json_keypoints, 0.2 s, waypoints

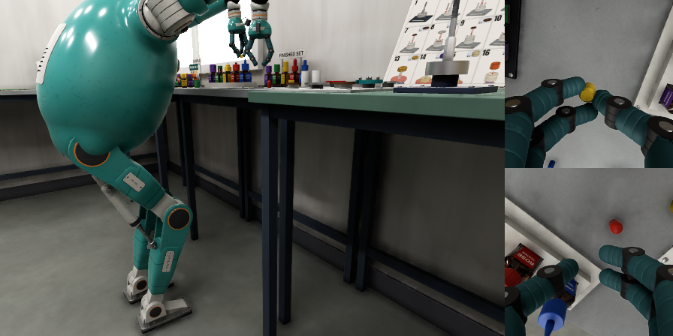R 479 -112 958, -1 0 -100, 69 -73 -1, 17, tips 0 -18 144, 12 17 146, -12 16 146. L 536 111 1009, 11 -6 -99, -98 -18 -10, 0, tips 0 11 145, 12 -11 147, -12 1 142. Base. Camera -270 -1100 883, 56 78 -28, 81 -58 -2
{"right": {"points": [480.2, -111.9, 1077.9, 466.7, -98.2, 958.1, 492.1, -125.0, 957.8], "thumb": [0.0, -17.7, 144.2], "index": [11.5, 16.5, 145.8], "middle": [-11.5, 16.3, 145.7]}, "left": {"points": [523.1, 117.3, 1127.8, 526.5, 108.8, 1007.8, 546.1, 112.4, 1009.7], "thumb": [0.0, 11.0, 145.0], "index": [11.5, -11.2, 147.1], "middle": [-11.5, 0.9, 142.5]}, "base": [0.0, 0.0, 0.000]}

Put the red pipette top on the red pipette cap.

{"right": {"points": [510.9, -131.6, 1039.6, 492.4, -120.6, 919.6, 529.1, -142.7, 919.6], "thumb": [0.0, -20.5, 145.2], "index": [11.5, 19.4, 146.8], "middle": [-11.5, 19.2, 146.6]}, "left": {"points": [523.0, 117.5, 1128.3, 526.5, 109.0, 1008.2, 546.0, 112.6, 1010.2], "thumb": [0.0, 1.6, 140.5], "index": [11.5, 5.7, 139.1], "middle": [-11.5, 1.0, 142.9]}, "base": [-0.2, -0.2, 0.000]}
